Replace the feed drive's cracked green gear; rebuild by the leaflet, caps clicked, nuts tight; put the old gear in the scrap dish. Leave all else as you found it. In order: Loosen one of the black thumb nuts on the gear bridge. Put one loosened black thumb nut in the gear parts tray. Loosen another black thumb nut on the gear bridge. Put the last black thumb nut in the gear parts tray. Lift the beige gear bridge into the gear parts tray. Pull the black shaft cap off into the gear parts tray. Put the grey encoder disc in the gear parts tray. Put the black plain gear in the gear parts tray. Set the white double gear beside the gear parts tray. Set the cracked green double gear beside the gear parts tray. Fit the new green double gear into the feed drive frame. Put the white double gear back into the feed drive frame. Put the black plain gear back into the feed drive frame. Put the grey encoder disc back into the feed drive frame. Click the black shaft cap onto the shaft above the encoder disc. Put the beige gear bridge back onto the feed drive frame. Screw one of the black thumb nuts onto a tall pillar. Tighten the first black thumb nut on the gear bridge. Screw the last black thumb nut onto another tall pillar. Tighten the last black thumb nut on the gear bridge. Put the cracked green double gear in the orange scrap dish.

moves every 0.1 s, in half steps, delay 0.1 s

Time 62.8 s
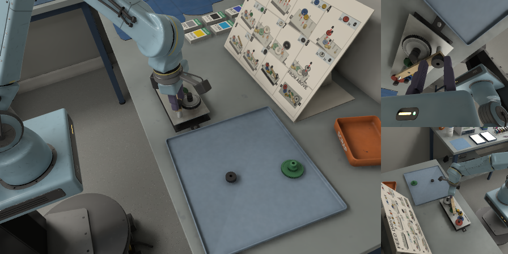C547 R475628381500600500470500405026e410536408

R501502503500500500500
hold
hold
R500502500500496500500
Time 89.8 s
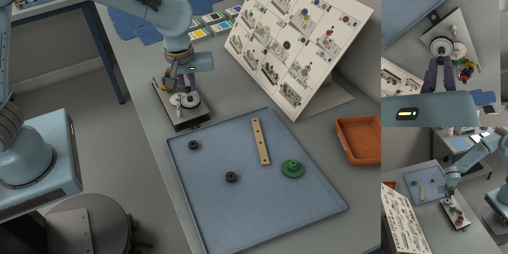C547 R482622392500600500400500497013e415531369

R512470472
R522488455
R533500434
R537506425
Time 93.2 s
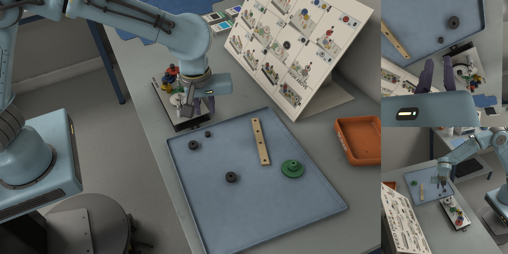C547 R491623372500600500400500497022e419534360

R474496554
R468504569
R468514569
R472522560
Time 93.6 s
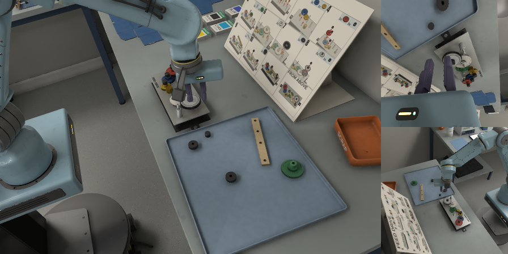C547 R485622384500600500400500497022e417532365

R479522543
R486516527
R495510511
R498504504
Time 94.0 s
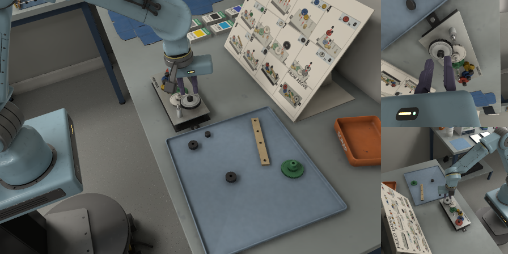C547 R481626392500600500400500497022e417532368

R500500500
hold
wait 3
R500506500
R501512498
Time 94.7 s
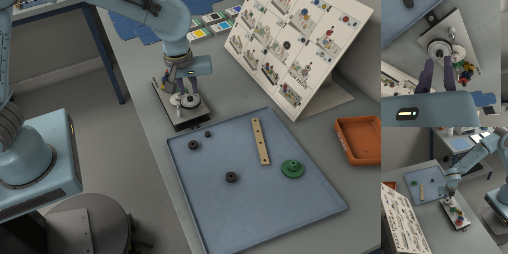C547 R481627392500600500400500497022e417532368

R501520498
R500524500
R499522502
R500514500501500498487
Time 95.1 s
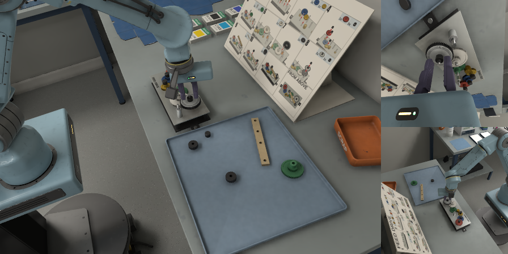C547 R481631392500600500400500497022e419534368

R503506499
R506502501
hold
hold
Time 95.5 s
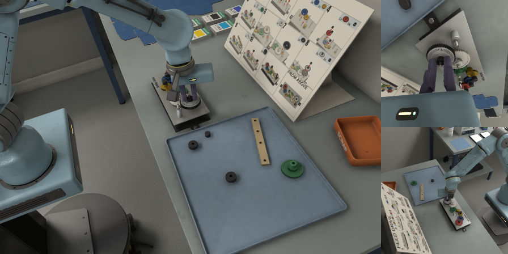C547 R482632392500600500400500497015e420534368

hold
R500490500
R500478500
R501458498
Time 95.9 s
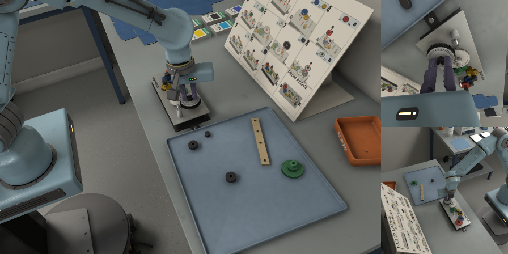C547 R482630392500600500400500497014e419533368

R502448496
R506452485
R514470469
R526486446
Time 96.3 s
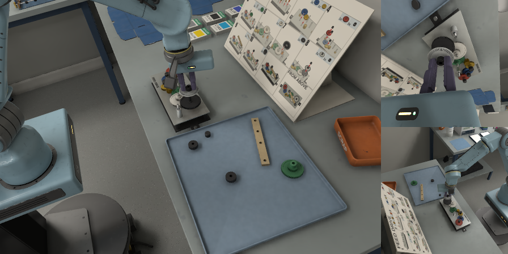C547 R483621389500600500400500497014e415531367

R534498427
R543512412
R547522402
R546540404
